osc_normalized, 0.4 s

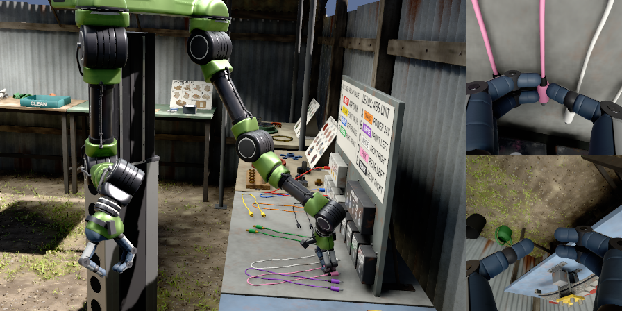R 370 -419 193, 26 -4 -97, 17 99 0, 24, tips 0 -21 130, 12 20 130, -12 20 130. L 548 332 0, 10 13 -99, -80 60 0, 6, tips 0 11 128, 12 -12 129, -12 -12 130. Base. Camera 1263 -1083 766, -61 76 -24, 77 64 5

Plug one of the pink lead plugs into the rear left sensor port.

[0.000, 0.000, 0.000, 0.000, 0.000, 0.000, 0.62, 0.000, 0.000, 0.000, 0.000, 0.000, 0.000, 0.000, 0.000, 0.000, -0.007, -0.030, 0.223, -0.085, -0.377, 0.037, 1.00, 0.000, -0.014, -0.012, 0.000, 0.014, -0.007, 0.000, 0.013, -0.006, 0.000, 0.000, 0.000]
